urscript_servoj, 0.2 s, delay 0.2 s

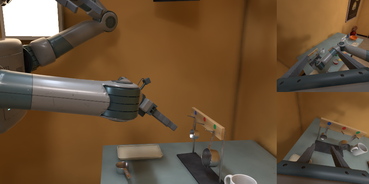R joints 84 3 -97 98 -147 85 84, 698 127 970, 76 8 -64, 22 -96 15, 67. L joints 113 31 -23 137 -77 114 77, 372 129 1431, 72 -48 -50, -55 -83 0, 128. Torso joints 715. Camera 524 -894 1371, 4 97 -24, 100 -4 1
servoj([1.4687, 0.0524, -1.6973, 1.7056, -2.5686, 1.4918, 1.4613]) # right
rq_move(122) # right
servoj([1.9691, 0.5407, -0.3929, 2.3982, -1.3406, 1.9941, 1.3407]) # left
rq_move(0) # left
set_torso([0.715])

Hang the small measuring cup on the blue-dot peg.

servoj([1.5097, 0.0616, -1.6692, 1.8270, -2.5199, 1.5975, 1.5027]) # right
servoj([1.9715, 0.5396, -0.3938, 2.3931, -1.3416, 1.9958, 1.3378]) # left
set_torso([0.713])
